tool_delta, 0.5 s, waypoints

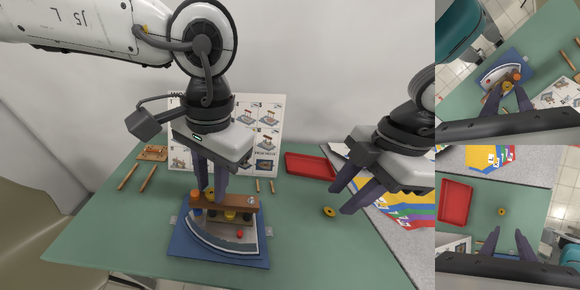R 294 315 187, 0 100 0, -11 0 -99, 43. L -13 270 181, 0 100 0, -78 0 63, 36. Base. Camera 444, 0 63 78, 100 0 0

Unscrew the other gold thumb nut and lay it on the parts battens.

R500500500 L500499500499500628500 B500500500
